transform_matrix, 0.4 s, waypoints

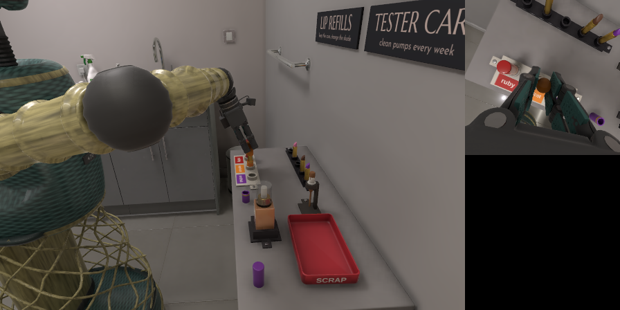R 690 135 99, 36 9 -93, 27 -96 1, 21. Camera 734 -711 473, -11 89 -44, 99 9 -5
matrix: 0.894 0.272 0.358 0.690 0.256 -0.962 0.092 0.135 0.369 0.009 -0.929 0.099; gripper: 0.021

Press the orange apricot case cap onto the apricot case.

matrix: 0.896 0.266 0.355 0.691 0.250 -0.964 0.092 0.134 0.367 0.007 -0.930 0.073; gripper: 0.000
